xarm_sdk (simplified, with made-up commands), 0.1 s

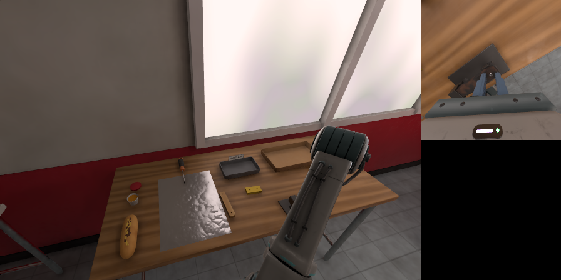R 384 -511 96, -1 0 -100, -53 -85 0, 20. Base. Camera 8 125 769, 78 -24 -57, -29 -96 0
arm.set_servo_cartesian([383.5, -510.7, 96.5, 179.9, 0.8, -32.2])
arm.set_gripper_position(154)
base.move(0.0, 0.0, 0.0)

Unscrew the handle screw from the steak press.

arm.set_servo_cartesian([384.2, -512.1, 93.3, 179.9, 0.7, -32.2])
